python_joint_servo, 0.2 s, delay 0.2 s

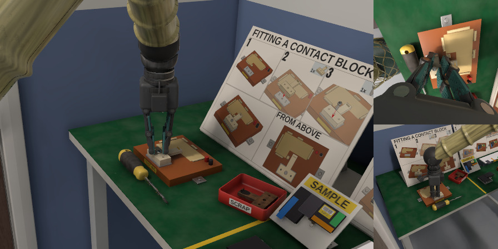R joints 143 17 28 102 -37 -55 -6, 741 -131 56, 0 0 -100, 69 -73 0, 17. Torso joints 407. Base. Camera 48 -749 529, 72 56 -42, 63 -78 4
arm.servo_j([2.497, 0.299, 0.481, 1.774, -0.640, -0.966, -0.110])
arm.gripper.move(0.017)
torso.move(0.407)
base.move(0.000, 0.000, 0.000)

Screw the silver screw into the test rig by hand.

arm.servo_j([2.408, 0.444, 0.670, 1.803, -0.856, -1.083, -0.896])
